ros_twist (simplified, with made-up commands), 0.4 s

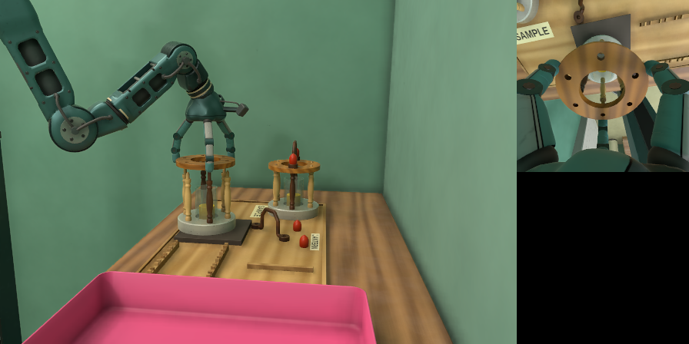R 352 308 187, -1 0 -100, -45 -89 1, 133, tips 0 -76 153, 64 37 153, -66 38 152. Base. Camera 849 -670 387, -34 92 -21, 94 35 1

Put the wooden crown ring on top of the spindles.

twist: {linear: {x: -0.001, y: 0.000, z: -0.020}, angular: {x: 0.00, y: 0.00, z: 0.00}}
gripper: {position: 0.119}
thumb: {thumb_x: 0.000, thumb_y: 0.000, thumb_z: 0.000}
index: {index_x: 0.000, index_y: 0.000, index_z: 0.000}
middle: {middle_x: 0.000, middle_y: 0.000, middle_z: 0.000}
cmd_vel: {linear: {x: 0.000, y: 0.000}, angular: {z: 0.000}}
